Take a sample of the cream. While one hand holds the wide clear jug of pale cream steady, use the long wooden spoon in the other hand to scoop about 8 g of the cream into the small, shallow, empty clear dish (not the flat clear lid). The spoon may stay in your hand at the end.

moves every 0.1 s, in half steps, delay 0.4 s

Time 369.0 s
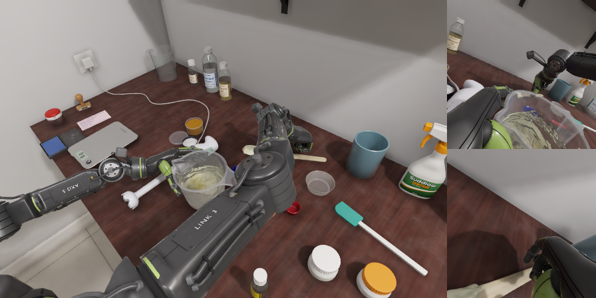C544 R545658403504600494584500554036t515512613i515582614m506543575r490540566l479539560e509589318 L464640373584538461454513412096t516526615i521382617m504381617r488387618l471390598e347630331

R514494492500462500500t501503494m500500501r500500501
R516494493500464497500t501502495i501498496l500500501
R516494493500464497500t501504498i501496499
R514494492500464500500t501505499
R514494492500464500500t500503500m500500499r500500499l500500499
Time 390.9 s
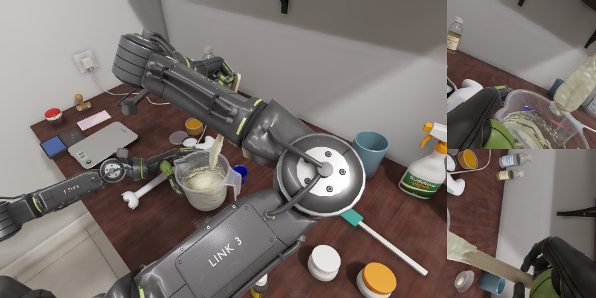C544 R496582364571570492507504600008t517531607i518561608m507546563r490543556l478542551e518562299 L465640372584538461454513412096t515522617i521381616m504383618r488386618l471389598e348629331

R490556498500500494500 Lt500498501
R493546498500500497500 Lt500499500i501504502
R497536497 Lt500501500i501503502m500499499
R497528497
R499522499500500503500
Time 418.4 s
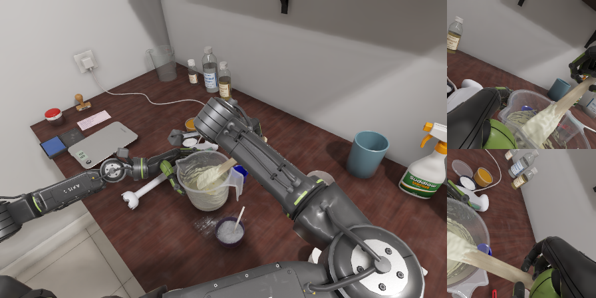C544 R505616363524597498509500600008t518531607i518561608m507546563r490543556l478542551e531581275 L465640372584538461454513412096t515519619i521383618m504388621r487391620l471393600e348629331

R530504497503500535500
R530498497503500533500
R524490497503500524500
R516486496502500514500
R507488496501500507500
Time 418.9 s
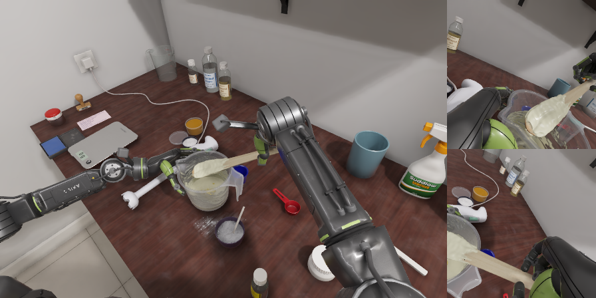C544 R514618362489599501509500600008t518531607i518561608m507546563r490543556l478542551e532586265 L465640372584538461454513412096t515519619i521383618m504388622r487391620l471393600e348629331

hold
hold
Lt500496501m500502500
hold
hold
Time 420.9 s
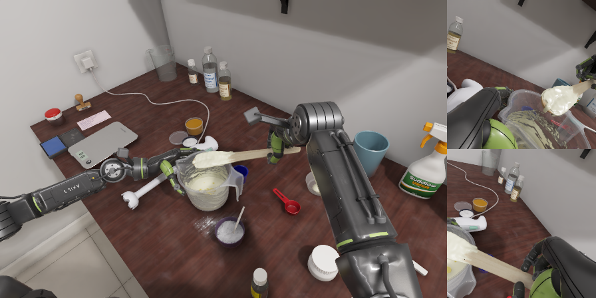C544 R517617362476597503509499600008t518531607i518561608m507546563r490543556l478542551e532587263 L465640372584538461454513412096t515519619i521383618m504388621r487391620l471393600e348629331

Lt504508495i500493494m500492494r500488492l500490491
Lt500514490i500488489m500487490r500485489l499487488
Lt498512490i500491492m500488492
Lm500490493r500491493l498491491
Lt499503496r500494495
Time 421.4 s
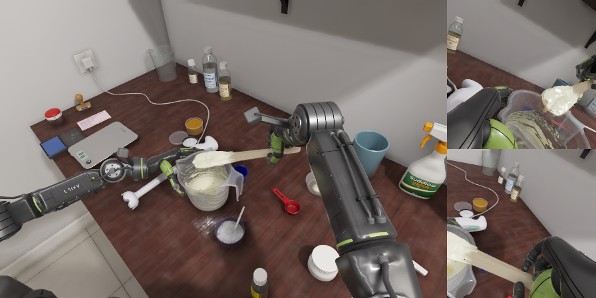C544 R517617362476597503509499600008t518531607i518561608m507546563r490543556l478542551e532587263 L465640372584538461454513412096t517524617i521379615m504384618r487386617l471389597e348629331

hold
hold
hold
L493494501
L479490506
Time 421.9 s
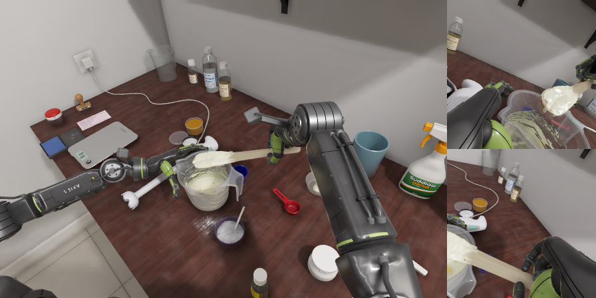C544 R517617362476597503509499600008t518531607i518561608m507546563r490543556l478542551e532587263 L465640372584538461454513412096t515537606i521370607m504370608r487370605l469375583e348629331

L464484514
L451480521
L443474523
L438468525
L435462525
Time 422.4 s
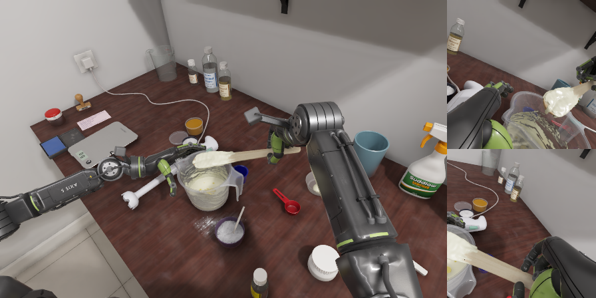C544 R517617362476597503509499600008t518531607i518561608m507546563r490543556l478542551e532587263 L461638374584538462454513412096t515537606i521370607m504370608r487370604l469375583e345629331

L437456526
L444458522
L458466517
L476478509
L489488502
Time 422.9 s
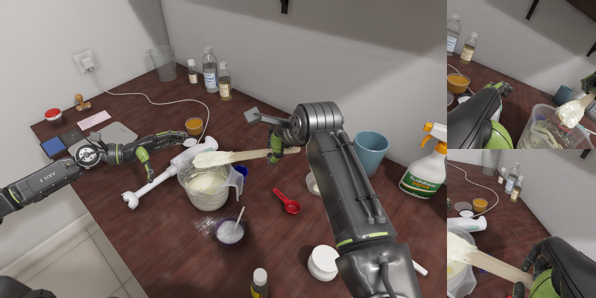C544 R517617362476597503509499600008t518531607i518561608m507546563r490543556l478542551e532587263 L445630381584538462454513412096t515537606i521370607m504370608r487370604l469375583e334626332

hold
hold
hold
hold
hold
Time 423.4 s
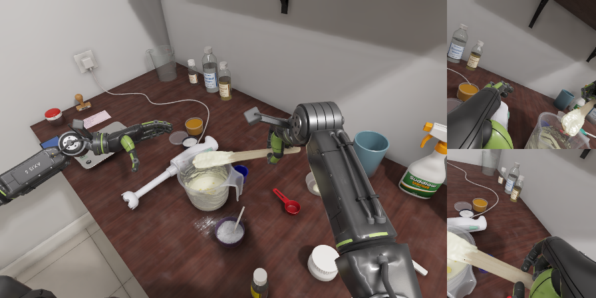C544 R517617362476597503509499600008t518531607i518561608m507546563r490543556l478542551e532587263 L439625384584538461454513412096t515537606i521370607m504370608r487370604l469375583e330624333

hold
hold
hold
hold
hold
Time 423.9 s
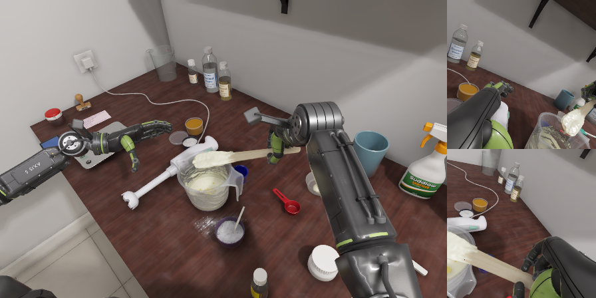C544 R517617362476597503509499600008t518531607i518561608m507546563r490543556l478542551e532587263 L439625384584537461454513412096t515537606i521370607m504370608r487370604l469375583e330624333

Rt500507495i501493498
hold
hold
hold
hold
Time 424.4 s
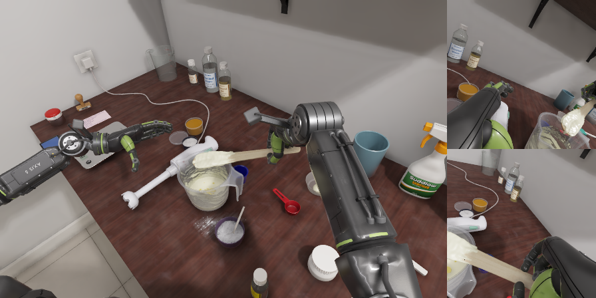C544 R517617362476597503509499600008t518531607i518562608m507546563r490543556l478542551e532587263 L439625384584537461454513412096t515537606i521370607m504370608r487370604l469375583e330624333

hold
hold
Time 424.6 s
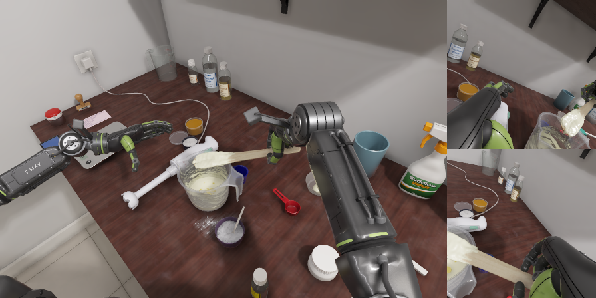C544 R517617362476597503509499600008t518531607i518562608m507546563r490543556l478542551e532587263 L439625384584537461454513412096t515537606i521370607m504370608r487370604l469375583e330624333

hold
hold
hold
hold
hold
hold
hold
hold
hold
hold
hold
hold
hold
hold
hold
hold
hold
hold
hold
hold
hold
hold
hold
hold
hold
hold
hold
hold
hold
hold
hold
hold
hold
hold
hold
hold
hold
hold
hold
Rt499506495
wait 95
done
